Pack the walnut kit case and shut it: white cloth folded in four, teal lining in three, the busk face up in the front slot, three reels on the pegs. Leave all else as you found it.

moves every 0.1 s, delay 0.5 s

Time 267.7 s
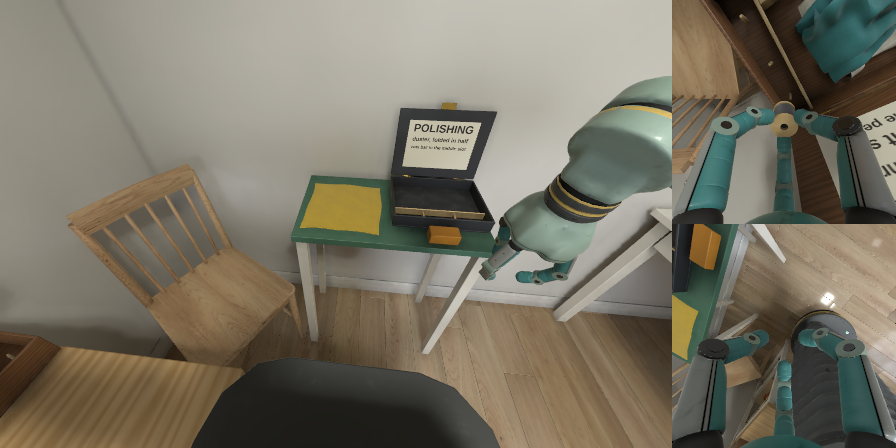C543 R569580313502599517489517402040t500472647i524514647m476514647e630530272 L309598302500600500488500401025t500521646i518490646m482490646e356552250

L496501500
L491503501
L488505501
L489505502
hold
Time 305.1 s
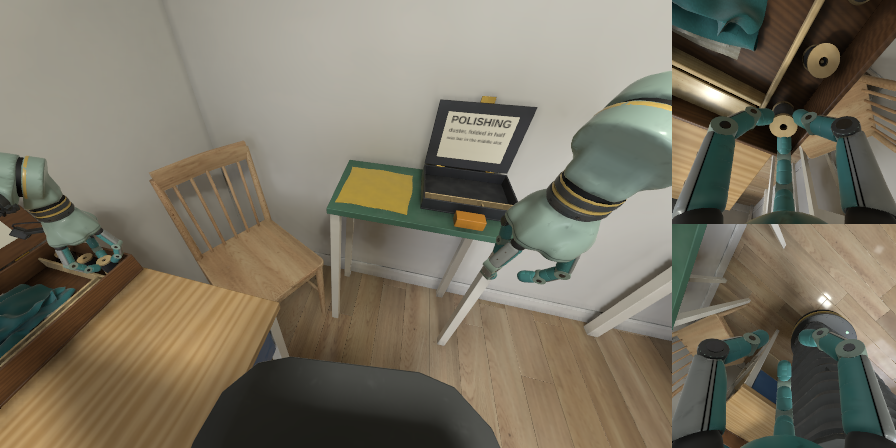C543 R568579313502599517489517402040t500472647i524514647m476514647e630529272 L357621350500600500430500572026t500520646i518490646m481490646e364560279

L501497498t500498499i498501499m502501499
L501494498t500501500i501500500m499500500
L501491497t500502500i502499500m498499500
L502485497t500502500i502499500m498499500
L503479496500499501500
L506466495t500502500
L506456491500498501500t500502500
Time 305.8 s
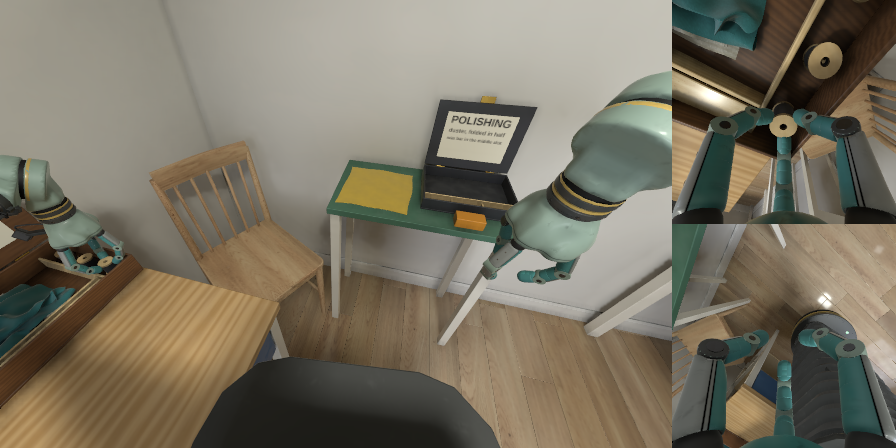C543 R568579313502599517489517402040t500472647i524514647m476514647e630529272 L357621350500600500430500572029t500522646i520489646m480489646e364560279

L499452478501495502500t500502500i501499500
L489456463502490503500m499499500
L479463451503486505500t500501500
L474469446503483506500
L472472444503482506500
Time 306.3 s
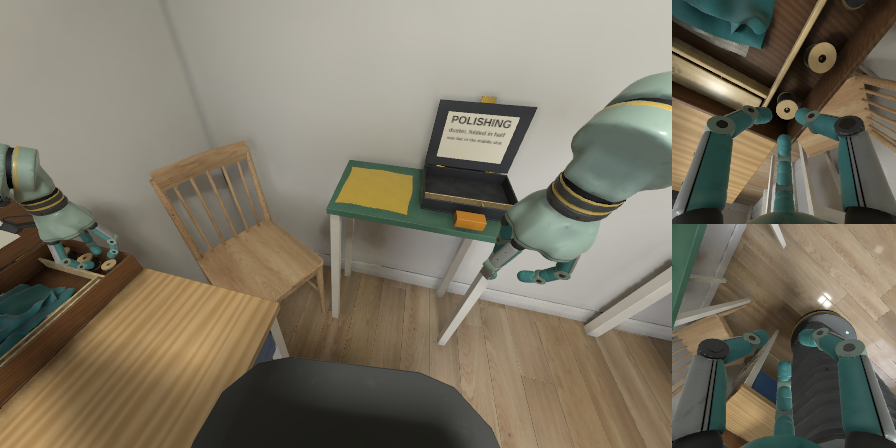C543 R568579313502599517489517402040t500472647i524514647m476514647e630529272 L358611348500600500430500571033t500524646i521488646m478488646e363557278

L472473444503482506500
L470472446504483506500
L469469449504483507500
L465465456505484510500
L461460466505486512500e501487472
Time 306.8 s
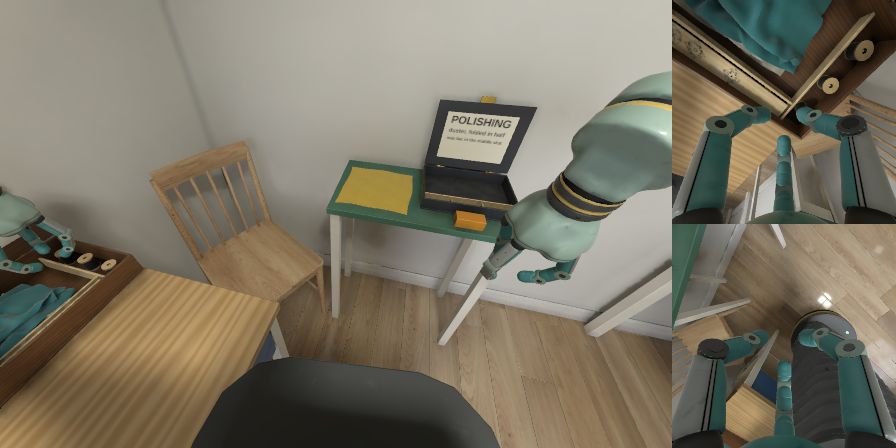C543 R568579313502598517489517402040t500472647i524514647m476514647e630529272 L349594328491600504416490553035t500526646i522487646m477487646e357551259

L458456481505489515500e502482486
L457453496505492516500e502479501
L458453510505496518500e502479513
L459454519505498518500e502482521
L463458523505500518500e502486525
